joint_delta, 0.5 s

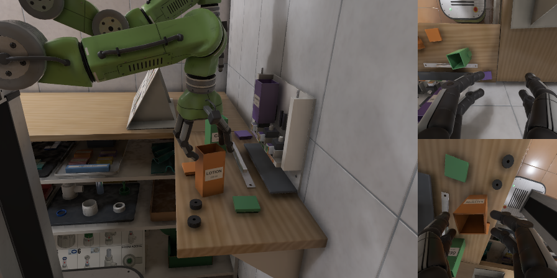R joints -13 -38 74 66 145 125 -46, 400 -90 118, -1 14 -99, -96 -28 -3, 72, tips 18 -75 146, 18 13 147, -18 13 147, -18 -70 147. L joints 8 -20 74 69 71 -159 -28, 481 249 247, 11 0 -99, 1 100 0, 72, tips 18 75 146, 18 -13 147, -18 -13 147, -18 70 147. Torso joints 802. Base. Camera 344 -684 404, 12 91 -40, 99 -12 2

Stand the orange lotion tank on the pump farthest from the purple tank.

R500504487501509484508484t500510501i500487494m500487494r500505501 L500500500500500500500499t500500500i500500500m500500500r500499500 B500500500
